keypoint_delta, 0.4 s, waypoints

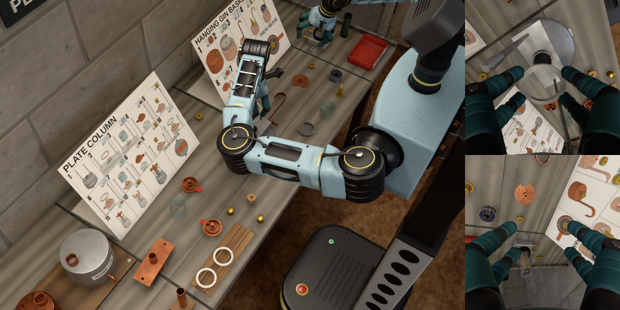R 261 1114 1264, -21 94 25, -94 -27 22, 58, tips 19 -37 131, 19 37 131, -19 37 131, -19 -37 131. L 63 1134 968, 0 100 0, 43 0 -90, 41, tips 19 29 130, 19 -29 131, -19 -29 131, -19 29 131. Base. Camera 1358, 0 82 58, 100 0 0

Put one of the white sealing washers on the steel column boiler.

R500500500504501499496499501t500500500i500501500m500500500r500499500 L500576499492501514505500488t500494499i500510498m500512498r500489498 B500500500
